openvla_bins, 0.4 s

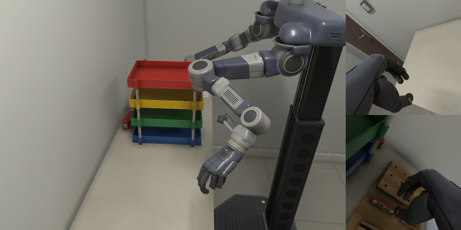R -23 -120 1709, -5 85 52, -99 -10 6, 19, tips 15 30 124, 24 64 125, 6 64 125, -10 40 66, -22 39 60. L 114 215 872, -11 89 45, 82 -18 54, 28, tips 15 -26 124, 23 -69 125, 6 -68 125, -10 -40 66, -22 -39 59. Base. Camera 868, 0 -86 -52

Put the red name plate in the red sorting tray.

128 135 131 128 131 130 51 128 128 128 128 128 128 128 128 128 128 128 128 128 128 128 146 153 107 123 137 140 73 128 128 128 128 128 128 128 128 128 128 128 128 128 128 128 128 128 128
